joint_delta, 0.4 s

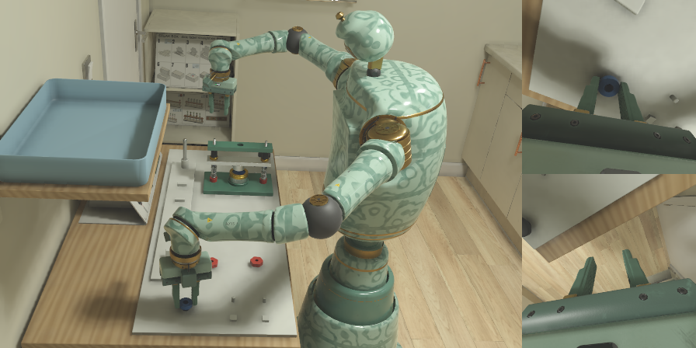R joints 111 65 -108 94 -117 102 -79, 480 -407 141, -1 -1 -100, 97 -26 0, 42. L joints 82 55 -86 66 114 -95 -35, 540 454 34, 0 0 -100, -97 -26 0, 30. Torso joints 347. Base. Camera 474 1469 964, -7 -86 -50, -100 5 7

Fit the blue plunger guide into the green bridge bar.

R500500500500500500501500 L556518472578533458578491 B500500500
